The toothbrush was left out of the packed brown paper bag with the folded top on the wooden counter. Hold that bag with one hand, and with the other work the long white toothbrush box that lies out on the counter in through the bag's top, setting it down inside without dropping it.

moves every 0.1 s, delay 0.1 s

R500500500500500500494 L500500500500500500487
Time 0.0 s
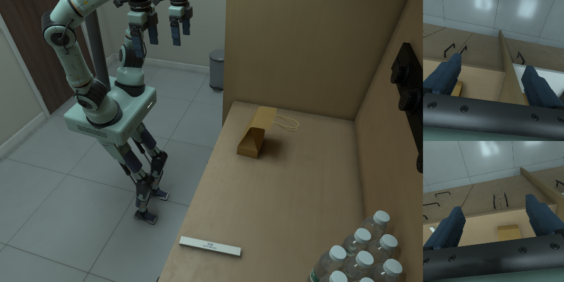C543 R447610477500600500530500595094e382589469 L472621523500600500530500596094e430589579

R501502497 L502501499500501499500
R502505492499500499493 L505503497499504498478
R504510484499501498500 L510506494497508495500
R506515475498501496494 L516509491495512492487
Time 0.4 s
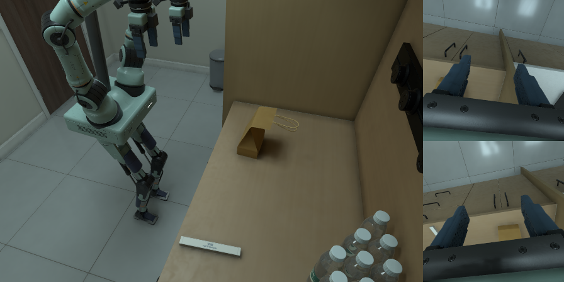C543 R447611476501600500530500595081e382589469 L473621522501600499532500595068e430589579

R509519468498502495500 L520512488494515489500
R510522464497501495493 L523513486493516488487
R510523462497502495500 L524514485493517488500
R511523461497502494496 L525513485493518488492
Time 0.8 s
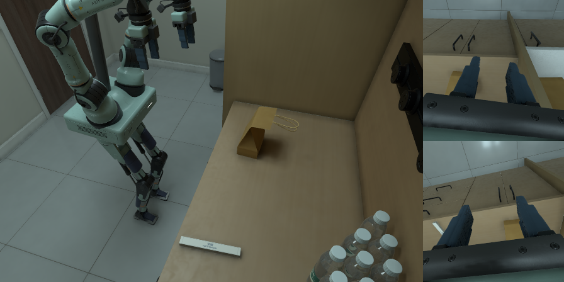C543 R450617465506600497531501595068e378588469 L480625518513599491548502588042e430589581

R510523461497502494500 L524514484493518488500
R511523461497502494500 L524513484493518487500
R510524461497501494500 L524513485494517487500
R511523461497502494500 L524513485495517486500
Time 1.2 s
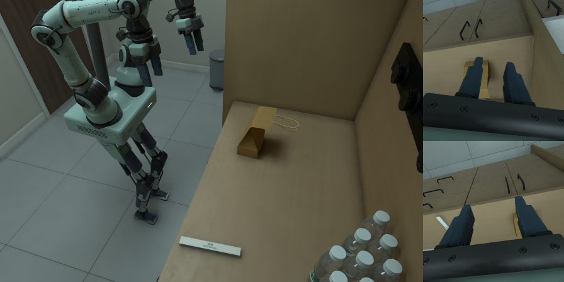C543 R454626451513599493534502594064e376588469 L488630513524595479566500575034e430589583

R510523461497501494500 L524513485496516485500
R510523462497502494500 L524513485496516484500
R510523462497502494500 L524513486497516483500
R510523462498502494500 L524513486497515483500
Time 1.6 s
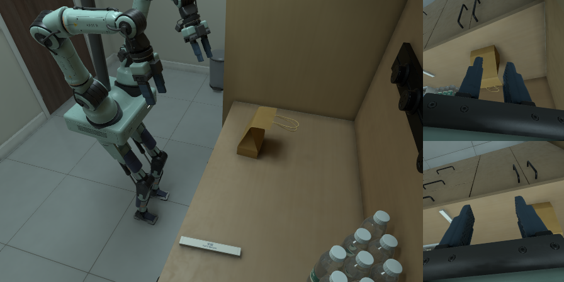C543 R457633439519598490535503594064e376589468 L496634508534589470578492562034e430589585

R511523461498501494500 L524512485498515483500
R511523461497501494500 L524512485498515483500
R511523461497502494500 L523512485498515483500
R510523462497502495500 L523513486498515483500
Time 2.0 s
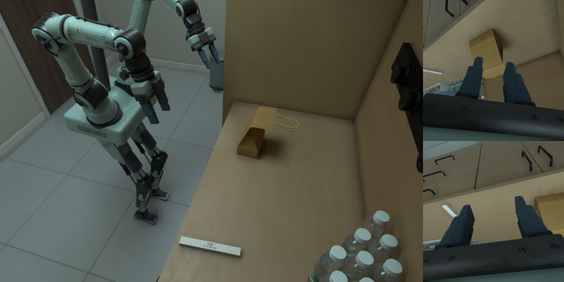C543 R460641426525596487537503593064e378589466 L504639503544580460585477547034e431590585

R510523462497502495500 L523512486498514482500
R510523461497502494500 L524512486499513481500
R511523461498502494500 L524512486500511480500
R510523461498501494500 L524512486501510480500
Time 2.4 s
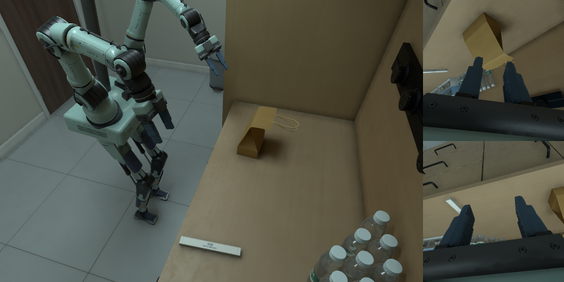C543 R464649412531594483539503592064e383591462 L512643498553569450585459533034e433590584

R510523462498501494500 L524512486501510480500
R510523461497502494500 L524512485501510480500
R510521465497502494500 L521513486501509482500
R508518470498501495500 L516510488501508484500
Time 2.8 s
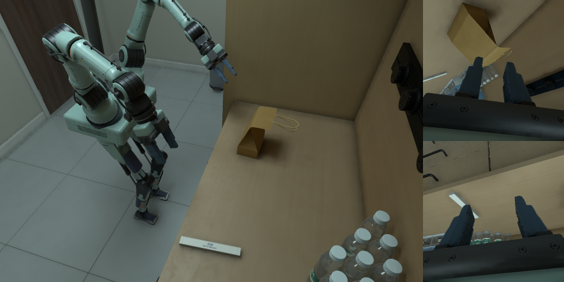C543 R468658397538590480541503591064e388594457 L522648492562554443574437521034e437592579

R506515475498501496500 L513507490501507487500
R506514475498501496500 L514504492501506486500
R508517471498501495500 L519505492501506484500
R510520466498501495500 L522508490502506481500
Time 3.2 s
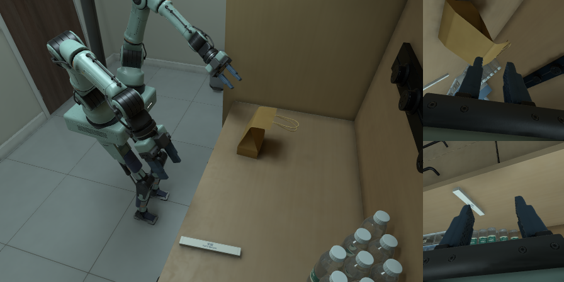C543 R470664388542588477543503590064e392598453 L526651488565544438565425514034e432591563

R510523462498502494500 L524509487503506478500
R511523461498502494500 L523510486503505477500
R510523462498502494500 L523510487503504477500
R510522462498501494500 L523510488503503477500
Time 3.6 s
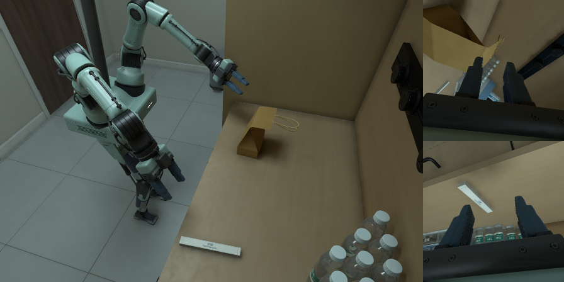C543 R474671375548584475545502589064e397604446 L534654484569529434544411507034e432598544

R510522462498501494500 L523511488503503477500
R510522462498501494500 L522512487503503478500
R510522463498502494500 L521511487503503479500
R509520467498502494500 L519510489503503481500
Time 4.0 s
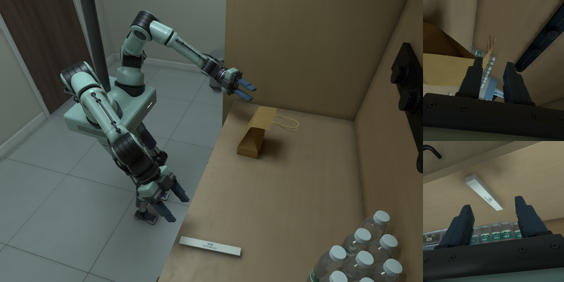C543 R477679361553580473546500589064e402614437 L542658479572512432519402503034e436610529

R507515474498501495500 L514508492502502484500
R504510482 L509506495501502489500
R502505491 L504503497
hold
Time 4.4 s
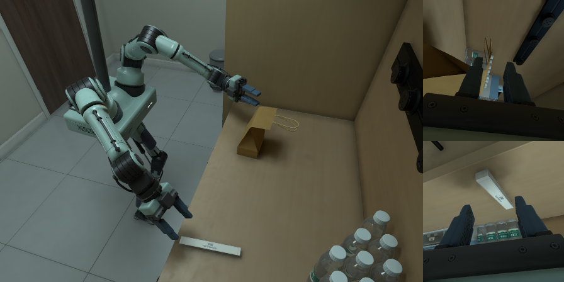C543 R479685352557577470547500588064e404624431 L547661476571501430501400500034e441620522

hold
hold
R502503498 L504501498500501500500
R505508497499501500500 L510501495500502500500
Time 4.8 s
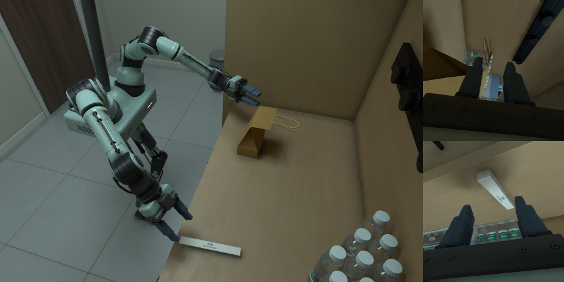C543 R479685352557577470547500588064e405625430 L547661476571500430500400500034e442621522

R509516495 L520502491500504500500e518516501
R512521493 L528503487500506500500
R511524492 L531504483500508500500
R510524493500500499500 L529504480500510500500
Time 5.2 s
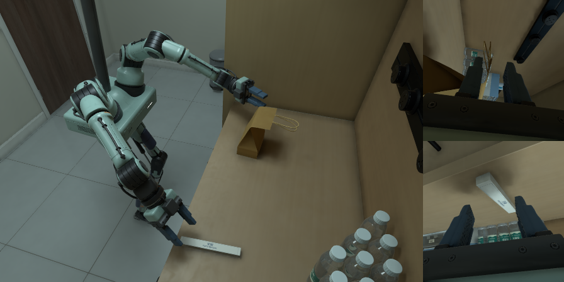C543 R482690350556577469547501588064e407629429 L554661473567500426500400500034e447626522

R507520496 L520503477500513500500
R505516497 L511501475500516500500
R503511498 L503501474500517500500
R502508499500501500495 L499500475500517500500
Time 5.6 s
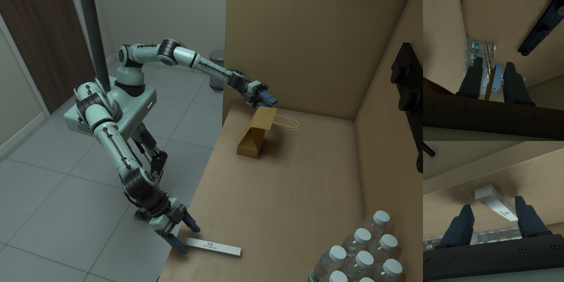C543 R485697349557576469547500588064e409635427 L561662465555500416500400500034e458636526

L497501480500514500500
R500501500 L497500487500510500500
L498500494
hold
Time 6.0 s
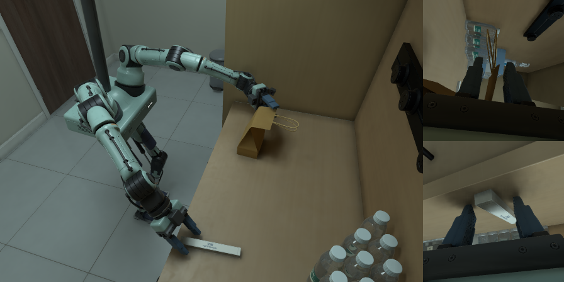C543 R485698348557576469548500588059e410637426 L560662458541500409500400500034e466645531

L500500499500501500500
R500500500500499500482 L500500500500501500489
hold
hold
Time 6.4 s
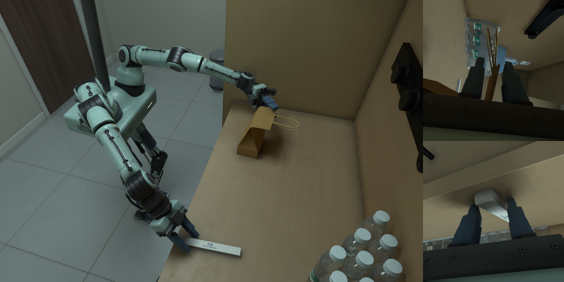C543 R485698348557576469548500588041e410637426 L560663458539500408500400500023e467646531

hold
R500500500500501500484 L500499500500499500477
hold
hold
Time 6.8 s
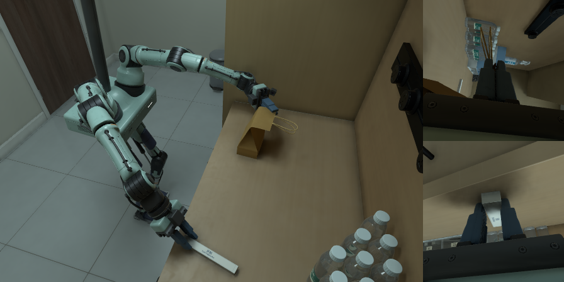C543 R485698348557576469548500588025e410637426 L560663458540500408500400500006e467646531

hold
R500500500500499500492
hold
hold
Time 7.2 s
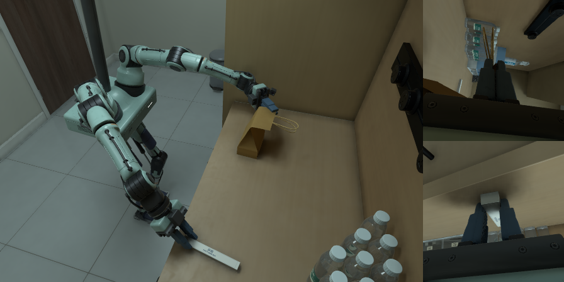C543 R485698348557576469548500588023e410637426 L560662458540500408500400500006e466646531

hold
hold
hold
R499498500
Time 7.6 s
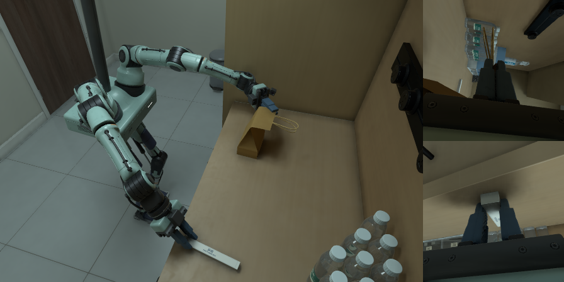C543 R485698348557576469547500588023e410637426 L560662458540500408500400500006e466646531

R498492501
R496485501
R495476502
R493471502
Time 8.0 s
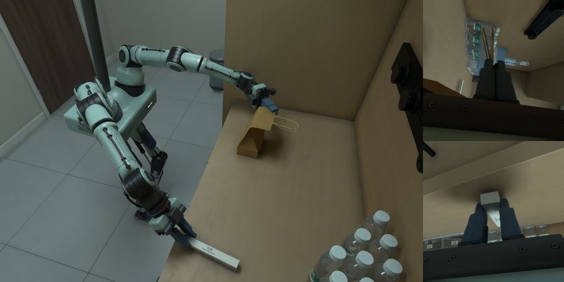C543 R484695349557576469547500588023e409635427 L560662458540500408500400500006e466646531

R494473502
R495479502
R498489501
hold
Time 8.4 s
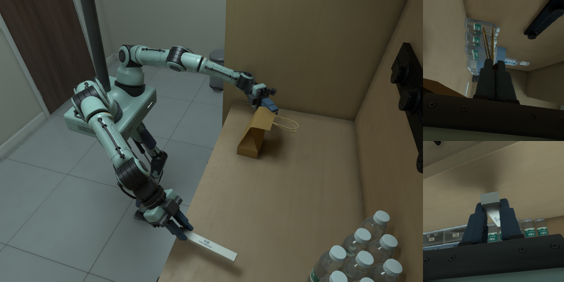C543 R482687349557576469547500588023e407630428 L560662458540500408500400500006e466646531

R500499500
hold
hold
R499495501502502499500 L498500501500499500500
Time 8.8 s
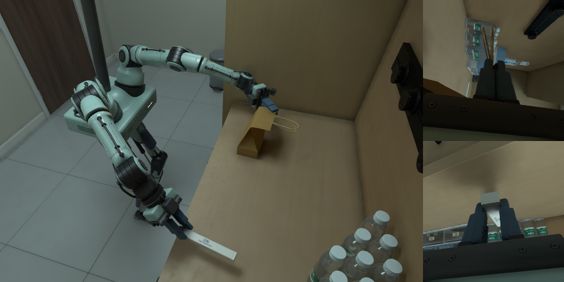C543 R482686349557576469547500588023e407629429 L560662458540500408500400500006e466646531

R498490503504503498500 L496500503500497500500
R497481507508506495500 L491500505500495500500
R495475511511508494500 L487500508500492500500
R494470513514510492500 L484500509500490500500
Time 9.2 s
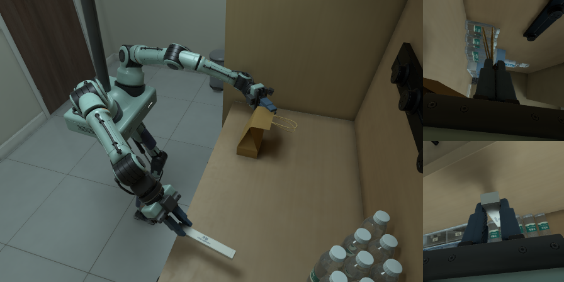C543 R482682351558576471551493586023e406628429 L558662459543500410500400500006e464642529

R493467514515511492500 L482500510500489500500
R493466514515511491500 L482500510500489500500
R494465514516511491500 L482500511500489500500
R494466514516511491500 L482501511500489500500e471481487
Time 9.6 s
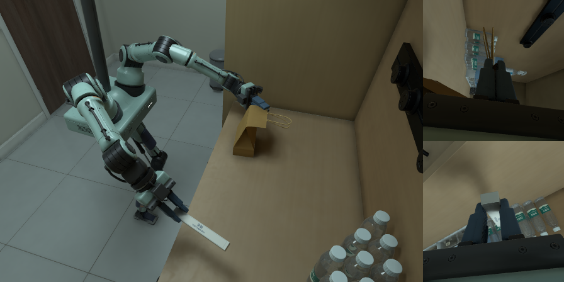C543 R479671356562574476560473575023e403621432 L552662462555500416500400500006e454632525

R495466515516511492500 L482500511500489500500
R495467515516510492500 L482501511500489500500
R496467516516510493500 L482500511500489500500
R496468515517510493500 L484500511500489498500
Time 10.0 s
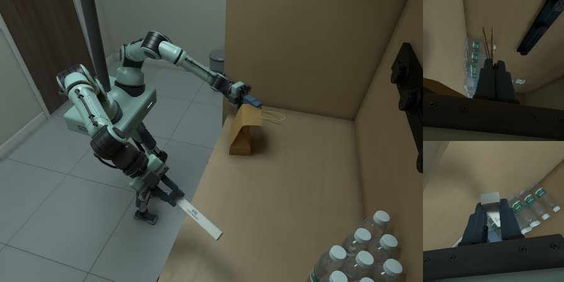C543 R478660360567572481565456562023e399615435 L547663466564500423500400500006e445626521

R497468515517510494500 L485498509500491496500
R497469515517510494500 L489496506501493492500
R497469515517510494500 L492493504501496489500
R497469516517510494500 L495492502501498485500
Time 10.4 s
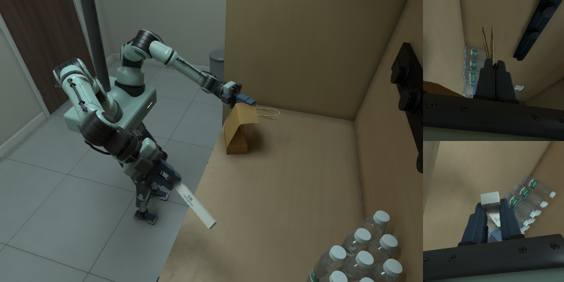C543 R476648366571570488568438540023e397612437 L541662470573496432494400500006e436623517

R497469516517510494500 L497492501501499483500
R499471516518509494500 L497491499501500482500
R500472516518509495500 L497490499501500482500
R501474517518509495500 L496491499501500482500
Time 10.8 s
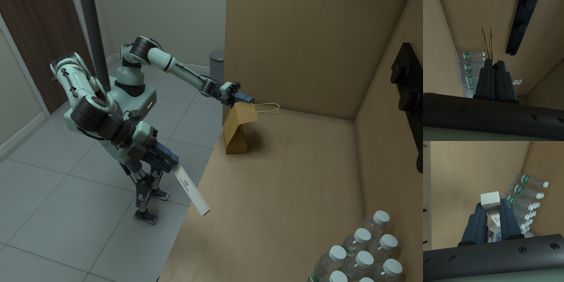C543 R476637372575566494566427518023e395608440 L540659470572483432475403498006e435628513

R501474518518509496500 L496492500501500482500
R502474518519509496500 L496492500501500482500
R502475518519508496500 L495492500501500482500
R503475518519508496500 L494492499501500482500
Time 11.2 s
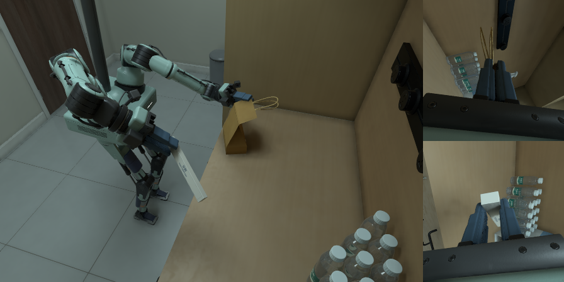C543 R476628378578563500563422494023e394606442 L538656470566469432455411497006e435634510

R503475518519508496500 L494492499501500482500
R503476519519508497500 L494493500501500482500
R504477519519508497500 L494493500501500482500
R506480519519508498500 L493494500501501482500
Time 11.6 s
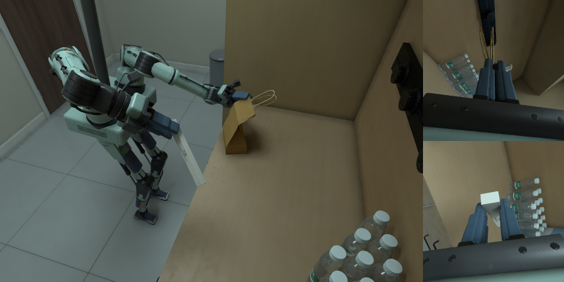C543 R477619384581559506558424470023e394605443 L536653470558456432437423495006e437640509

R508481520519507498500 L492494499501501482500
R508481520519507498500 L493494500501500482500
R508481521519507498500 L492495499501500482500
R508482520520507498500 L492495500501500482500
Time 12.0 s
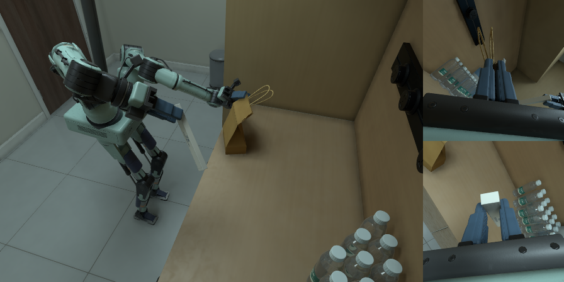C543 R480613391583555512552432448023e394603445 L534651469547445431421438495006e440646508

R509482521520506499500 L491496500501500482500
R509483521520506499500 L491496499501500482500
R510483521520506500500 L491497499501500482500
R511485522520506500500 L490497499501500482500
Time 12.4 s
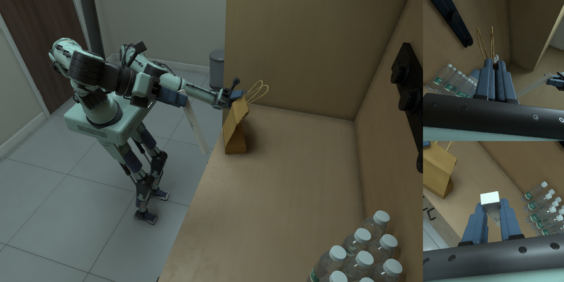C543 R483606398585550518546446429023e394602447 L531649469535437430410457494006e443652508

R512486522520506500500 L491497500501500482500
R513488523520505501500 L490498499501500482500
R514488523520505501500 L491499500501500482500
R514488523520505501500 L490499500501500482500
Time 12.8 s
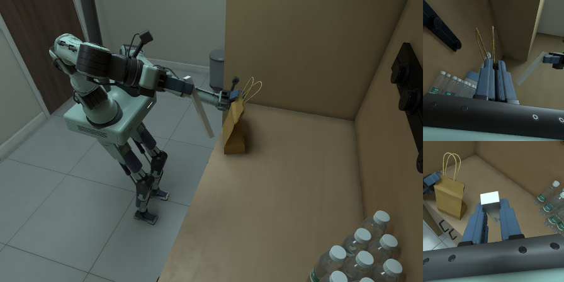C543 R487602406586545523541466415023e394601449 L527648469520432429403477494006e446657510

R514488522520505501500 L491500500501500483500
R514488523520504501500 L490501499502501483500
R514488523520504501500 L490501499502500482500
R515489524520504502500 L490502499502500482500
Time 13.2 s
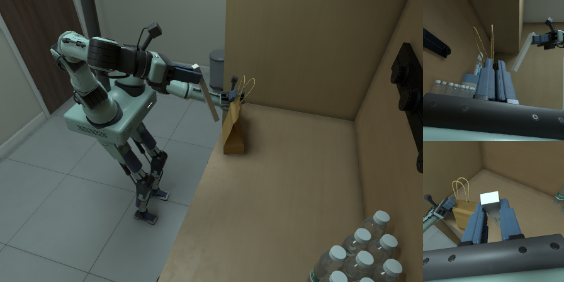C543 R492598414587540529536488408023e395600451 L524648469506430428400498494006e450662512

R516490524521504503500 L491502500501500482500
R516491524521503503500 L491503500501500482500
R517492523521503503500 L491504500501501482500
R517492524520502503500 L491504499502500482500
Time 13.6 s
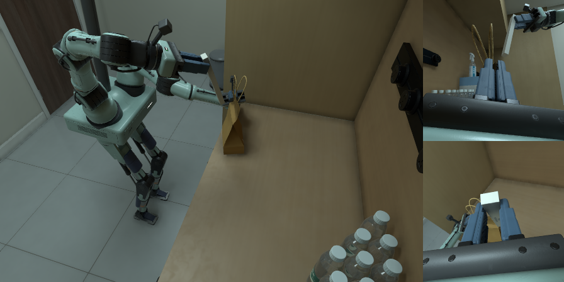C543 R497594423587534535532513406023e396599452 L521649469491432428402520493006e454666515

R517491524520503504500 L491504500502500482500
R516491524519502503500 L491504499502500483500
R515492521518502503500 L492505500501500484500
R512494517515502502500 L494504499501500487500
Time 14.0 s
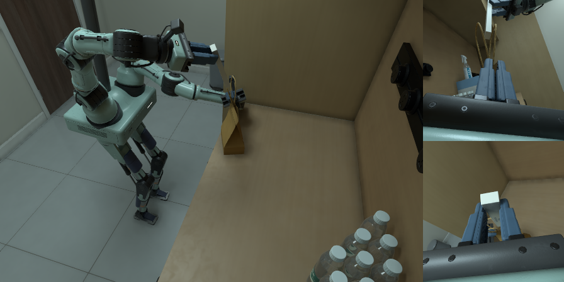C543 R503591431587529540528536411023e398599453 L517650468476436426409541494006e458669519

R509496512511502502500 L496503500501500491500
R505498506506501501500
R501499502 L498501500500500498500
R500500500 L499500499
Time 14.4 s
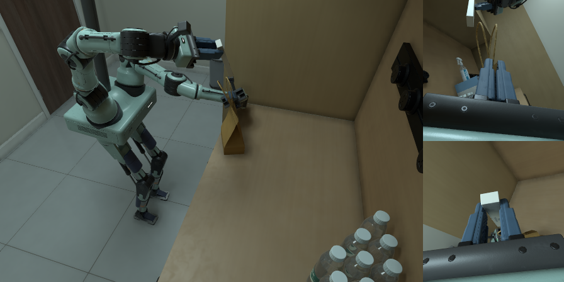C543 R506590435587526541526548416023e399599454 L516651469470440426413550495006e461671521

hold
hold
R497500499500499500500
R493501497500498499500
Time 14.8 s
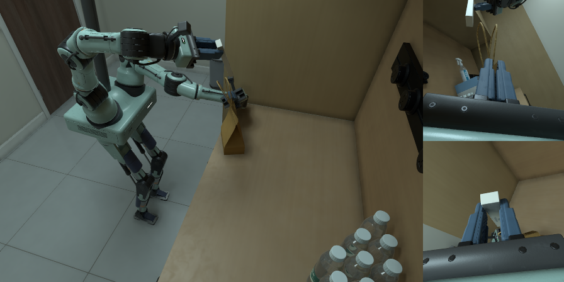C543 R506590435587526542526548416023e399599454 L516651468470440426414550494006e461671521

R486503494501496497500
R482505492501494496500
R481508493501493497500
R485510494500494498500
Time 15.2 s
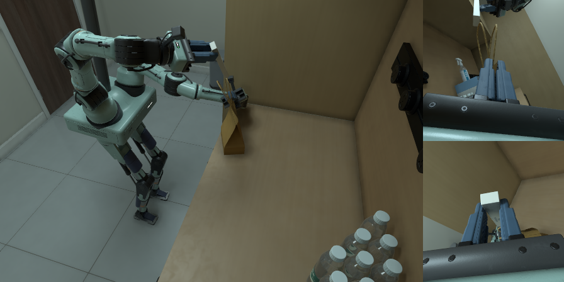C543 R502591433586522546532548418023e397599453 L516651468470440426414550494006e461671521

R494516498500496499500
R502519501
R507523504500498500500
R509523504
